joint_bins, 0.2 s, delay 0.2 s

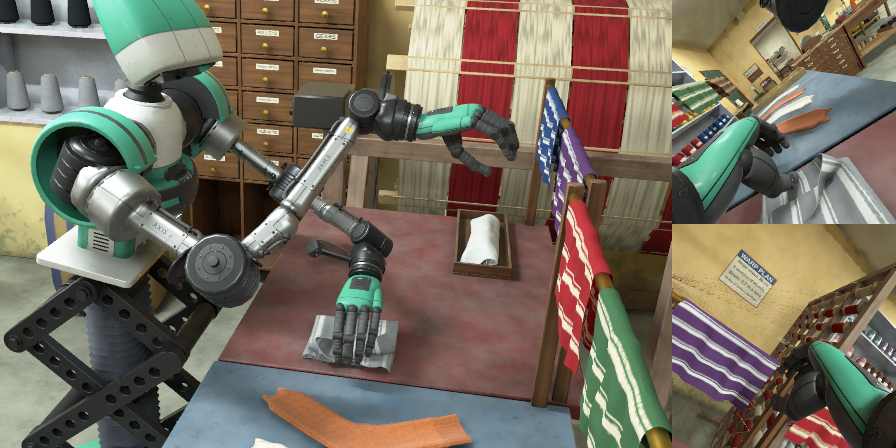R joints 73 23 -36 97 7 -69 39, 703 -122 1173, 71 0 -70, 70 -1 71, 32, tips 15 24 124, 21 70 125, 4 70 125, -13 71 122, -27 73 110. L joints 62 6 -64 73 91 -48 -49, 486 -208 837, 0 -41 -91, 0 91 -41, 38, tips 15 -20 124, 21 -73 126, 4 -73 125, -13 -74 122, -27 -76 109. Torso joints 210. Base. Camera 641 -1246 1513, -15 91 -39, 98 18 3

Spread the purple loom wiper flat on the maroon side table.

128 128 128 128 128 128 128 85 128 128 128 128 128 128 128 128 128 128 128 128 128 128 128 129 126 128 127 127 128 129 101 128 128 128 128 128 128 128 128 128 128 128 128 128 128 128 128 128 128 128
